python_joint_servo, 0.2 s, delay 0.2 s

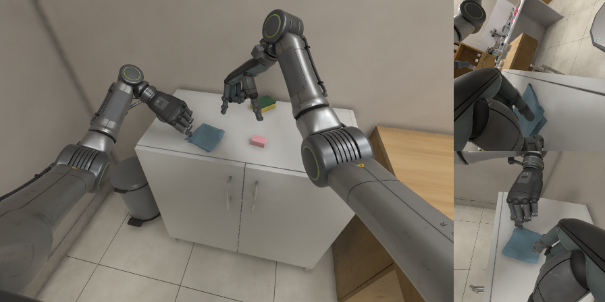R joints 74 -6 54 37 -107 -21, 703 107 157, -31 -10 -95, 38 90 -22, 81, tips 18 -13 147, 19 119 149, 8 52 89, -12 48 79, -25 46 71. L joints 47 32 59 84 -106 -113, 724 307 26, 30 -36 -88, 51 84 -17, 13, tips 18 -33 148, 18 -76 149, 8 -52 88, -12 -47 79, -25 -47 70. Torso joints 630. Head 13 45. Camera 137 20 561, 69 15 -71, 22 -98 0
right.servo_j([1.296, -0.112, 0.937, 0.642, -1.863, -0.371])
right.gripper.move(0.081)
right.move_thumb(0.018, -0.013, 0.147)
right.move_index(0.019, 0.119, 0.149)
right.move_middle(0.008, 0.052, 0.089)
right.move_ring(-0.012, 0.048, 0.079)
right.move_little(-0.025, 0.046, 0.071)
left.servo_j([0.815, 0.553, 1.031, 1.461, -1.858, -1.971])
left.gripper.move(0.013)
left.move_thumb(0.018, -0.033, 0.148)
left.move_index(0.018, -0.076, 0.149)
left.move_middle(0.008, -0.052, 0.088)
left.move_ring(-0.012, -0.047, 0.079)
left.move_little(-0.025, -0.047, 0.070)
torso.move(0.630)
head.move(0.220, 0.779)

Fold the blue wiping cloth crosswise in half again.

right.servo_j([1.122, -0.185, 0.981, 0.707, -1.807, -0.529])
right.move_index(0.019, 0.124, 0.148)
right.move_little(-0.025, 0.046, 0.072)
left.servo_j([0.852, 0.562, 0.909, 1.487, -1.875, -2.025])
left.gripper.move(0.004)
left.move_thumb(0.018, -0.040, 0.148)
left.move_index(0.018, -0.070, 0.149)
left.move_middle(0.007, -0.052, 0.089)
